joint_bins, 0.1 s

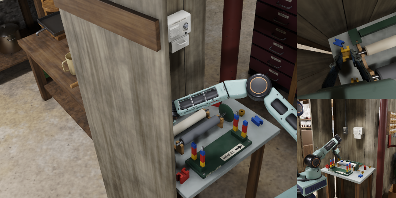R joints -3 63 59 76 -85 59 76, 663 345 846, 49 2 -87, 4 -100 0, 29. Torso joints 270. Base. Camera -433 871 2114, 69 -32 -65, -48 -87 -8

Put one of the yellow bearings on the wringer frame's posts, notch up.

135 118 133 143 131 129 133 0 127 128 128 128
